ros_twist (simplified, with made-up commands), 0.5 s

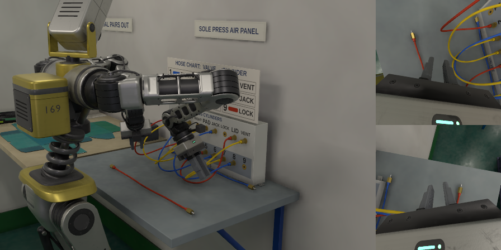R 351 -258 113, 19 -53 -83, -93 -38 3, 24. L 334 114 122, 33 45 -83, 87 -49 8, 24. Base. Camera -528 -1244 617, 61 75 -25, 77 -63 1

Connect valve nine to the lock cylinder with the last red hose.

right_twist: {linear: {x: -0.112, y: 0.004, z: -0.077}, angular: {x: -0.05, y: -0.06, z: -0.62}}
right_gripper: {position: 0.024}
left_twist: {linear: {x: -0.062, y: 0.167, z: -0.086}, angular: {x: 0.08, y: 0.11, z: 0.67}}
left_gripper: {position: 0.024}
cmd_vel: {linear: {x: 0.000, y: 0.000}, angular: {z: 0.000}}
